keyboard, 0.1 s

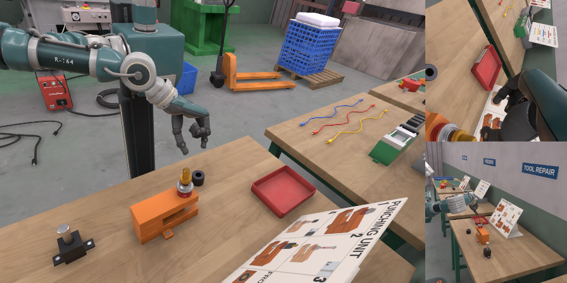R 5 370 449, 28 87 -41, 81 1 58, 24, tips 15 19 124, 15 72 126, 6 44 74, -10 40 66, -22 39 59. Base. Camera 593, 8 61 79, 99 -14 0

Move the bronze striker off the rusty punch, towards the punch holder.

> a3 f4 s10 k1 l1 x8 thumb 0 5 -2 index 1 -8 -2 middle 0 0 -2
